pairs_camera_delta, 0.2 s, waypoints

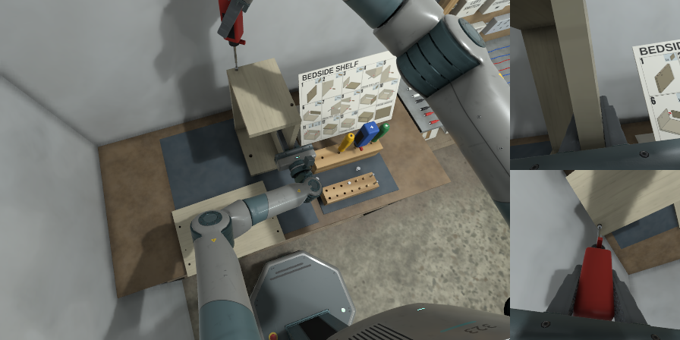R -66 -356 616, -43 16 89, -34 88 -32, 42. L 89 -167 893, -31 -89 33, 95 -29 11, 18. Base. Camera 1810, 0 -35 -94

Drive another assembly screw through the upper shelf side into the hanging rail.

R: position x=-2 y=+2 z=+12 rotation rx=-0.2 ry=+0.4 rz=+1.6 grip=-10 | L: position x=+0 y=+0 z=+0 rotation rx=+0.0 ry=+0.2 rz=+0.0 grip=-18
